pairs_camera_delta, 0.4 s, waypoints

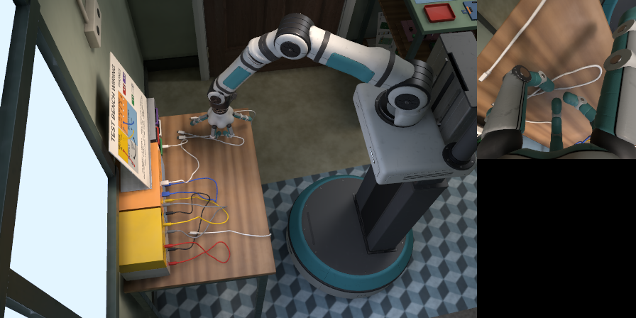R -66 -111 1837, 1 49 87, 9 87 -49, 22, tips 0 -19 132, 113 -37 129, 11 16 132, -11 16 132, -112 -36 129. Base. Camera 2360, 0 -50 -87

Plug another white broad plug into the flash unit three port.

position x=-2 y=+20 z=+35 rotation rx=-0.6 ry=-0.1 rz=+0.6 grip=+1 thumb thumb_x=+0 thumb_y=+0 thumb_z=+0 index index_x=+0 index_y=+0 index_z=+0 middle middle_x=+0 middle_y=+0 middle_z=+0 ring ring_x=+0 ring_y=+0 ring_z=+0 little little_x=+0 little_y=+0 little_z=+0 | base forward=+0 left=+0 turn_left=+0.0
